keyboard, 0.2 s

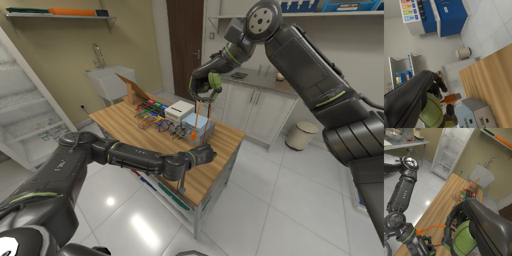R 28 190 356, -11 98 -14, -81 -1 58, 0, tips 18 36 105, 20 49 108, 7 45 64, -10 43 57, -22 42 52. L 49 457 392, 1 50 86, -100 1 0, 16, tips 17 -25 106, 17 -69 107, 6 -43 75, -10 -40 67, -21 -39 60. Base. Head 16 39. Camera 627, 0 63 77, 100 0 0

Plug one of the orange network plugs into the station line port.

-
